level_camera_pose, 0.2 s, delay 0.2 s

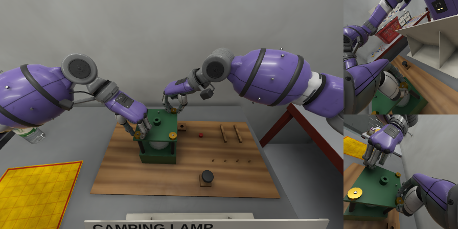R 8 353 353, -5 100 1, -91 -5 40, 14, tips 11 32 124, 25 60 125, 5 61 125, -10 43 56. L -108 352 250, 5 100 0, -96 5 28, 14, tips 20 -31 124, 23 -64 126, 6 -57 124, -11 -43 56. Base. Head 0 47. Camera 1288, 0 73 68, 100 0 0
R502588338495600501409495540014t500500500i500500500m500500500r500500500 L473588313505600500404505528014t500500500i500500500m500500500r500500500 B500500500 E500500

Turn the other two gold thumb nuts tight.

R502588339495600502409495541000t510524491i496489496m500490496 L473588311504600499404504529000t494479492i499514496m500506497r500499500
